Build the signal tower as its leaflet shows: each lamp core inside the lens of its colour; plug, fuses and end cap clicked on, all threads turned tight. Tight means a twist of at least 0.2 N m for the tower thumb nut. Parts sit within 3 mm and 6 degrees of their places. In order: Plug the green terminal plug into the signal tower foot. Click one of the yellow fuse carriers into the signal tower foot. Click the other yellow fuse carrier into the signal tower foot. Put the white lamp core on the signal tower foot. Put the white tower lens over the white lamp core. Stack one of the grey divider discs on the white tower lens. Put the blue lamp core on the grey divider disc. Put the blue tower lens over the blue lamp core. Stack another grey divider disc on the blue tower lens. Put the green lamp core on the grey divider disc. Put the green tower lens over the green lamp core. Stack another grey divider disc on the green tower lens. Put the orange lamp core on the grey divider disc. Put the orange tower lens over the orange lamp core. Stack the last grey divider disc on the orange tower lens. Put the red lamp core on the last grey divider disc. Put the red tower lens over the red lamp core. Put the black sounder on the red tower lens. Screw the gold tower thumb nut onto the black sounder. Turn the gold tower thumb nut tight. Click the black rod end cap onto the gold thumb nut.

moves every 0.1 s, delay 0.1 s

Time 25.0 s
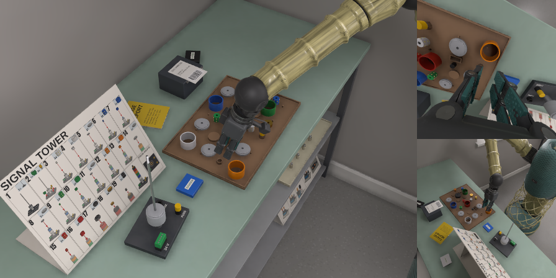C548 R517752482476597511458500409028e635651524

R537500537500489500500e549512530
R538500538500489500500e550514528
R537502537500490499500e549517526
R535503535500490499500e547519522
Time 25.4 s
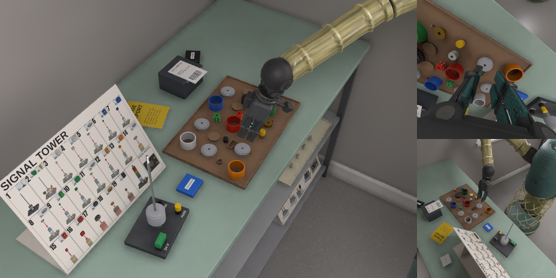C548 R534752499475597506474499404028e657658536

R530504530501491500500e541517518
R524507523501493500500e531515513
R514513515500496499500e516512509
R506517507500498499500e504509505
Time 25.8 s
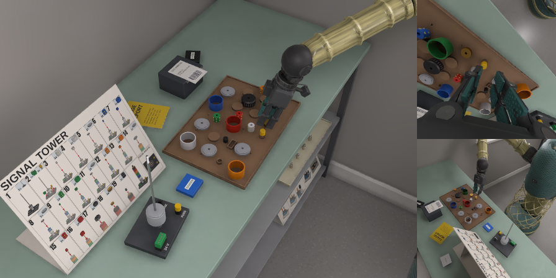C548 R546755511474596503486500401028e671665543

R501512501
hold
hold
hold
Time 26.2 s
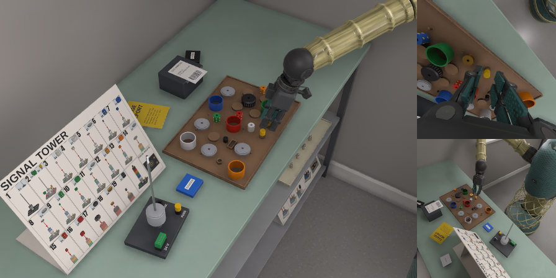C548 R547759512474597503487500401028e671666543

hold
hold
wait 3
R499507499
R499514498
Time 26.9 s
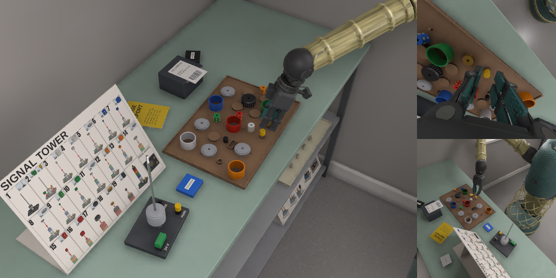C548 R547760511474597503487500401028e670666543

R499519498
R499520499e494508503
R500516500
R500511500
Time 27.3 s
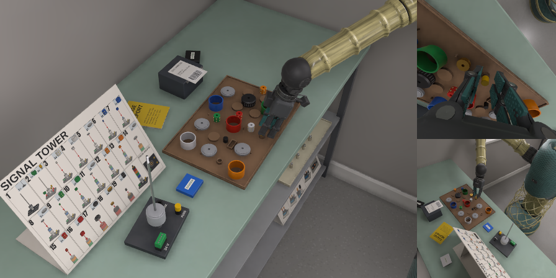C548 R547768511475597503487500401028e668668544

R500505499
hold
hold
R500500500500500500480
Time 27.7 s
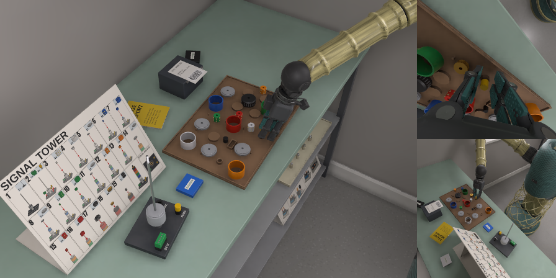C548 R547770511474597503487500401028e667669544

hold
hold
hold
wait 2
R500490500
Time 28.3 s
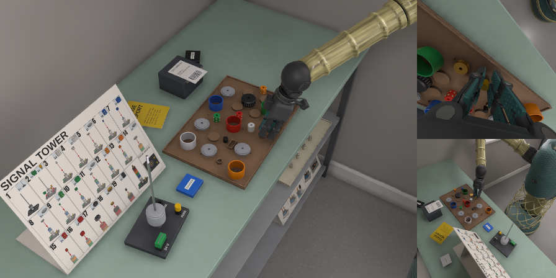C548 R547770511474597503487500401016e667669544

R500480499
R498470498e506492497
R495467495500499500500e503491496
R486474489500497500500e491490494
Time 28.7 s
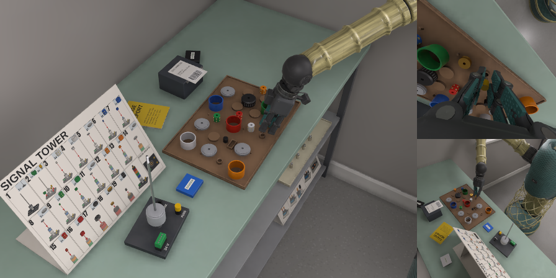C548 R546760511474597503487500401016e670665543

R477485480500494500500e476492492
R467494473500492500500e464494490
R461497468500490500500e456496488
R459498465500489500500e454497486
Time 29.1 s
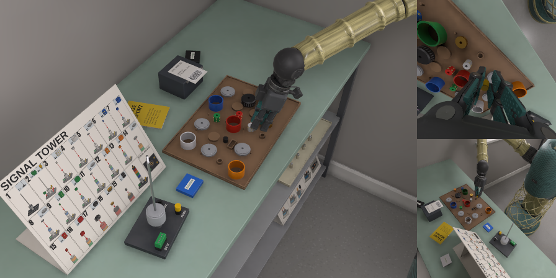C548 R535754502475597501496500400016e655662538

R458498464500489501500e454500485
R457498464500490501500e455502484
R458498464500490501500e455504483
R458498464500489501500e456506482
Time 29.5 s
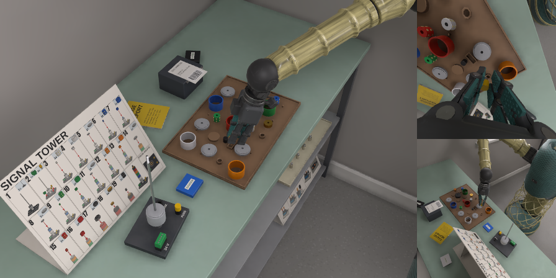C548 R516753486475597497513500401016e634662531

R457497465499489501500e456508481
R457498465499489501500e457509479
R457499465500489501500e458510478
R458498465500490501500e458511476
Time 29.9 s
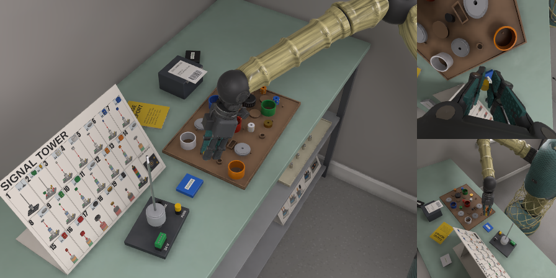C548 R497753471476597492529499404016e615666521

R458498465500490501500e459513475
R458498465500489501500e461514473
R459499467500490501500e462515472
R465504471500492501500e468515476
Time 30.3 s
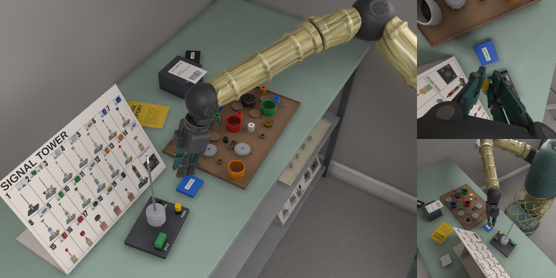C548 R479752456478597488544499410016e597672509

R473509477500493501500e474515480
R484515487500496501500e484513489
R493518495500498501500e492511497
R498512500
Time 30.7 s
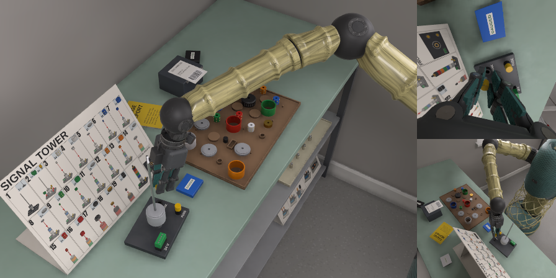C548 R469757447479597486552499414016e589678504

hold
hold
hold
hold
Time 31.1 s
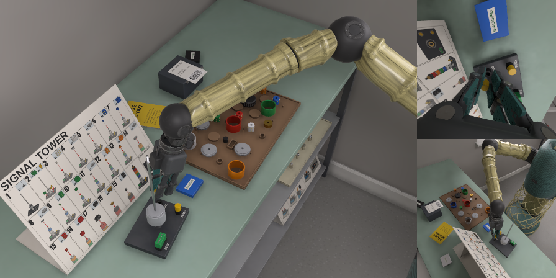C548 R469759447478597486552500415016e588679504

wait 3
R501506499
R502511497
R501512497501500500500
R500509498
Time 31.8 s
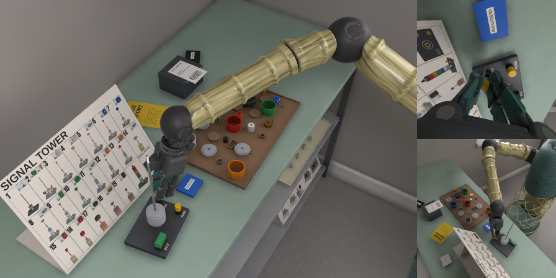C548 R469762447478597486552500415016e588679503

R500508498
R500508499
R500508501
R500510500
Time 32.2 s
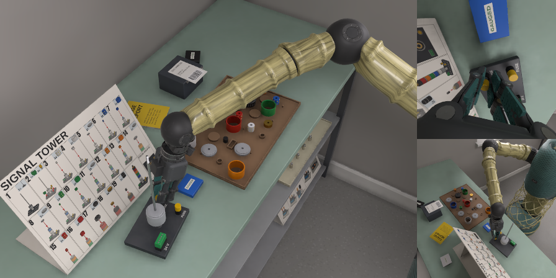C548 R469765446478597487552500415016e587680503

R500511500e499507502
R500512500
R500512500
R500507500
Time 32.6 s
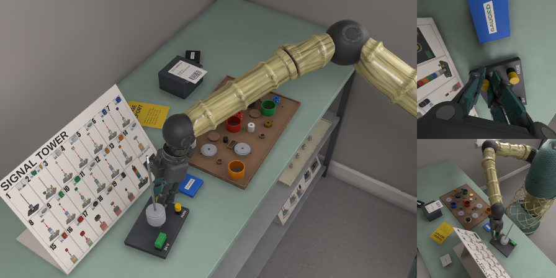C548 R469767446477596487552501415016e587682504

R500502500
R500498500
R501497500
hold
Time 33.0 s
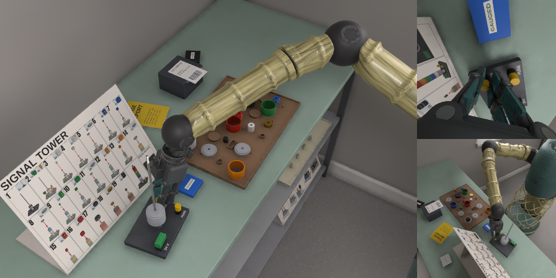C548 R469767446478597487552500415016e587682503

hold
R501497501500500500512
hold
hold
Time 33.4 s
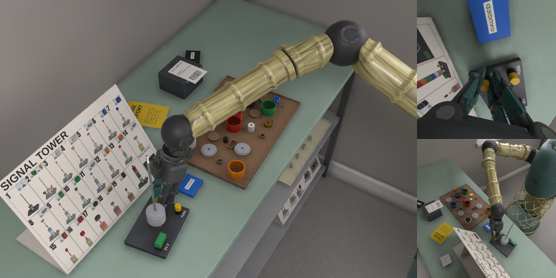C548 R469767446478597487552500415028e587681504

R500500499
hold
hold
hold
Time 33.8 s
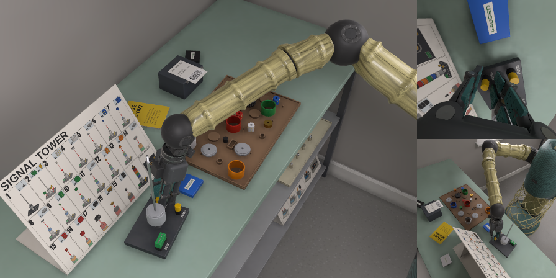C548 R469767446478597487552500415028e587681503

hold
hold
R500499499
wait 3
R500490500
R500480500
R502470502500501501500e508488502
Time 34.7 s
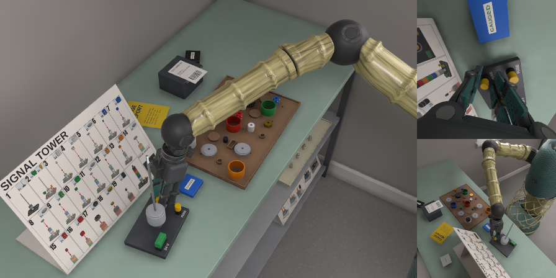C548 R469764446478597487552500415028e588679503

R505468506499502501500e512487506
R513476515499504502500e519486514
R521486524498507503500e527486523
R527495531498509504500e535489530
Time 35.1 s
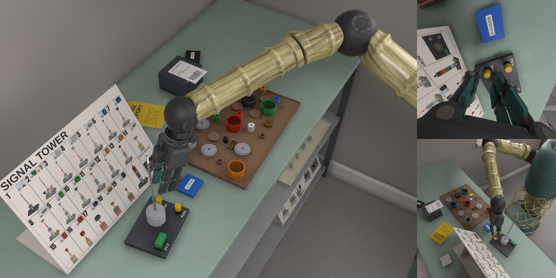C548 R473753450475596487548501412028e596673509

R531498537498511505503e541488532
R534500539497512505503e544489532
R534499539497512505500e546490530
R534500539498512505500e546491527
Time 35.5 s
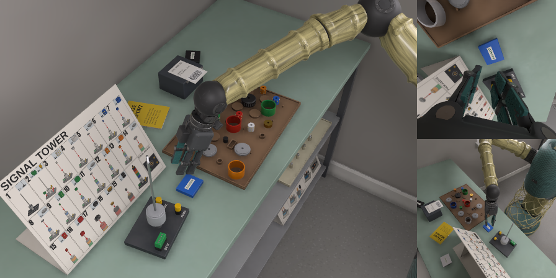C548 R487752467465593489532501405031e616668523

R534501539499511505500e546491524
R534500540499511505500e546492522
R534500539499512505500e546494520
R534500540499512505500e546495518
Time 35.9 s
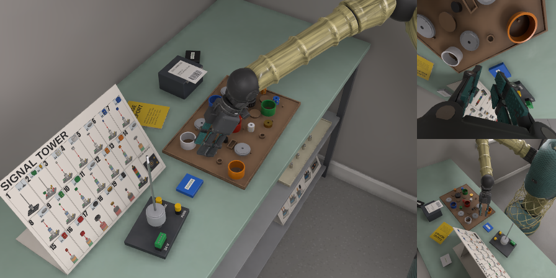C548 R502752484456589494515500401031e636664533

R534500540499512505500e547496516
R534500539500512505500e546498514
R534500539500512506503e546500513
R533500539501512506500e546502512
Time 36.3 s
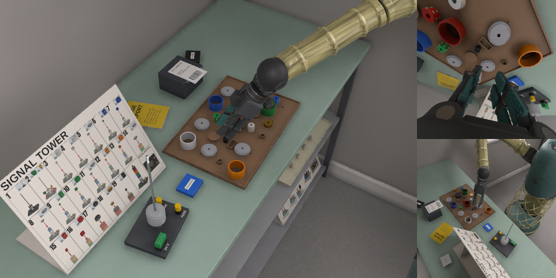C548 R517752502447585502497500400031e657664540

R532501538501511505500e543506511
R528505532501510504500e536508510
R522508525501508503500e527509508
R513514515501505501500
